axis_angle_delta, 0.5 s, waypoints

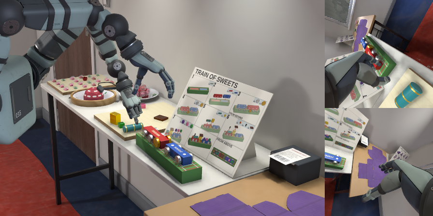R 550 -89 328, 0 0 -100, 100 0 0, 81, tips 13 -10 103, 18 89 104, 3 90 105, -11 90 102. L 415 313 94, 16 19 -97, -57 82 7, 24, tips 13 -14 105, 13 -65 106, 5 -36 62, -8 -34 55. Base. Camera 729 -1238 685, -12 94 -33, 99 13 1

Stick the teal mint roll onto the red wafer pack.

right position: 0.0 0.1 0.0; rotation: -0.93 0.34 -0.17 0.1
left position: -1.6 6.5 -2.2; rotation: -0.76 0.64 0.13 14.2; gripper: 2.5; thumb: 0.0 0.0 0.0; index: 0.0 0.0 0.0; middle: 0.0 0.0 0.0; ring: 0.0 0.0 -0.1
base: 0.0 0.0 0.0
